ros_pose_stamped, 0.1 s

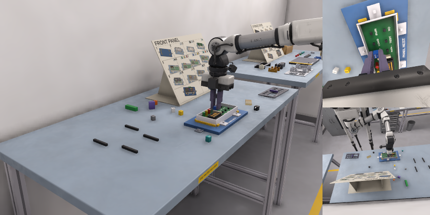R 562 385 48, 0 0 -100, -100 1 0, 13. Base. Camera 96 1350 416, 57 -75 -34, -80 -60 0
pose: {position: {x: 0.5621, y: 0.3847, z: 0.0480}, orientation: {x: -0.703, y: 0.712, z: -0.001, w: 0.002}}
gripper: {position: 0.0127}
base: {forward: 0.0000, left: 0.0000, turn_left: 0.000}

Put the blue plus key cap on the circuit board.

pose: {position: {x: 0.5621, y: 0.3847, z: 0.0500}, orientation: {x: -0.703, y: 0.711, z: -0.002, w: 0.001}}
gripper: {position: 0.0000}
base: {forward: -0.0001, left: 0.0002, turn_left: 0.000}
